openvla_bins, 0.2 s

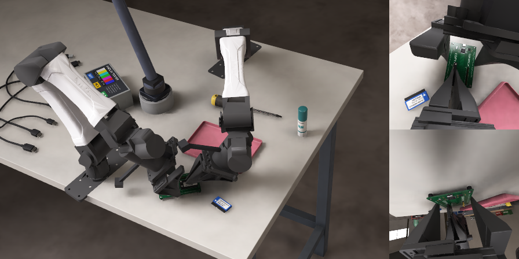R -54 143 1700, 73 40 56, -17 -68 71, 69. L -14 130 1673, -50 69 52, -16 -67 73, 5. Camera 2142, -10 -71 -70

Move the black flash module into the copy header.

129 126 128 129 128 125 255 128 128 129 128 128 128 89
